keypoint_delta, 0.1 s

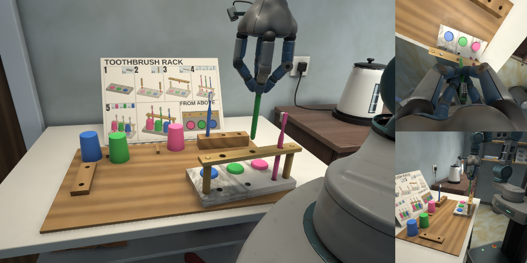R 133 116 520, 0 100 1, 99 0 -12, 4, tips 0 -11 157, 14 0 157, 0 12 157, -11 0 158. Base. Camera 1147, 1 40 92, 100 -3 0

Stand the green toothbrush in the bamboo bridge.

R499504484505500501494499495t500511494i483500490m500483490r517500490 B500500500
